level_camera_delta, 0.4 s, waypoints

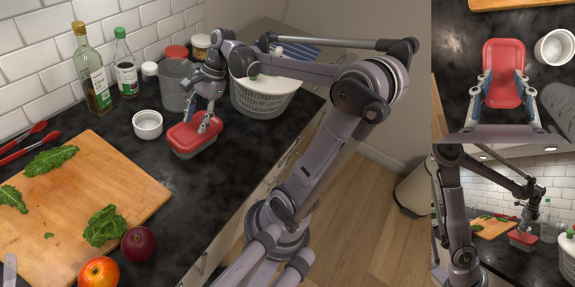R -2 559 572, -22 95 -23, -72 0 70, 46. Camera 656, 7 75 66, 100 -10 0

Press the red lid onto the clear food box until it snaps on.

R500515500500500501484
